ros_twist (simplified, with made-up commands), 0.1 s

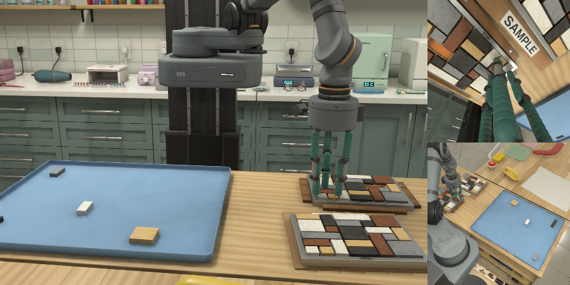R 437 355 34, 1 0 -100, 100 -1 1, 39. Base. Camera 1324 215 406, -95 -12 -30, -12 99 0

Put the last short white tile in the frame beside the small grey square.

twist: {linear: {x: 0.009, y: -0.039, z: 0.086}, angular: {x: 0.00, y: 0.01, z: -0.14}}
gripper: {position: 0.038}
cmd_vel: {linear: {x: 0.000, y: 0.000}, angular: {z: 0.00}}
